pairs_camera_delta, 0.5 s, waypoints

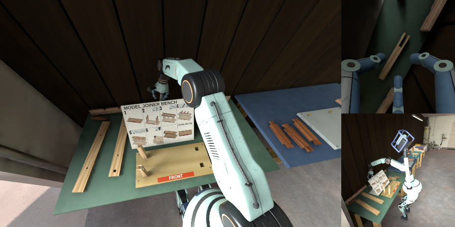R -76 -100 805, -19 64 75, -8 -77 63, 50, tips 0 -33 146, 28 17 146, -28 17 146. Base. Head -10 52. Camera 709, 0 -62 -79

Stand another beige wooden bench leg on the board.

position x=+7 y=+54 z=+85 rotation rx=+2.6 ry=+8.8 rz=-6.1 grip=+1 thumb thumb_x=+0 thumb_y=+0 thumb_z=+0 index index_x=+0 index_y=+0 index_z=+0 middle middle_x=+0 middle_y=+0 middle_z=+0 | base forward=+0 left=+0 turn_left=+0.0
